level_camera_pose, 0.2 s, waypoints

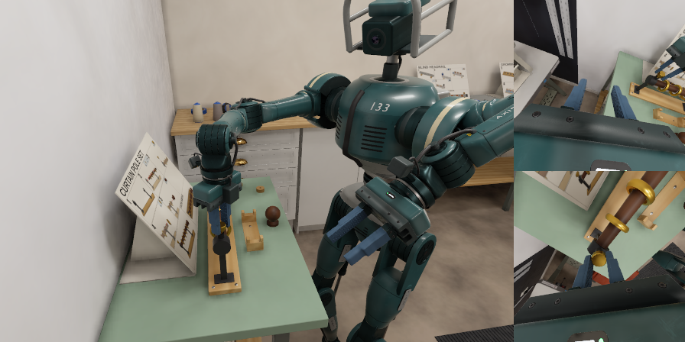R -87 425 600, 0 100 1, 55 0 84, 25. L 138 334 413, -78 58 -23, -29 -2 96, 46. Base. Camera 605, -1 43 90, 100 1 0
R478606400500600501555500584025 L534584353422558477471498596046 B500500500

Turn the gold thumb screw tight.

R478606400499600500588500548019
